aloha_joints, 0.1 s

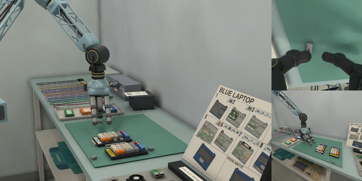R joints -31 42 -56 123 52 44 53, 574 -124 44, -1 0 -100, -38 -92 0, 22, tips 0 -24 158, 30 124 157, 0 21 160, -30 125 156. Torso joints 438. Camera -206 -1581 561, 54 81 -24, 83 -56 -1
[-0.547, 0.729, -0.979, 2.152, 0.912, 0.773, 0.922, 0.14, 0.000, -0.024, 0.158, 0.030, 0.124, 0.157, 0.000, 0.021, 0.160, -0.030, 0.125, 0.156, 0.438]

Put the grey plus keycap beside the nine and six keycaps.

[-0.546, 0.729, -0.932, 2.151, 0.912, 0.743, 1.097, 0.14, 0.000, -0.023, 0.158, 0.030, 0.124, 0.158, 0.000, 0.021, 0.160, -0.030, 0.125, 0.157, 0.438]
